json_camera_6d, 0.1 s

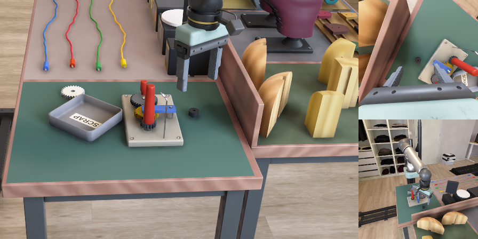R 39 -85 1182, -8 86 50, -71 31 -63, 82. Camera 642, 8 -85 -53
{"arm": {"position": [0.039, -0.085, 1.182], "rotation": [0.696, 0.408, -0.590, -0.714, 0.307, -0.630], "gripper": 0.082}}

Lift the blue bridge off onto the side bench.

{"arm": {"position": [0.037, -0.111, 1.157], "rotation": [0.589, 0.435, -0.682, -0.805, 0.239, -0.543], "gripper": 0.086}}
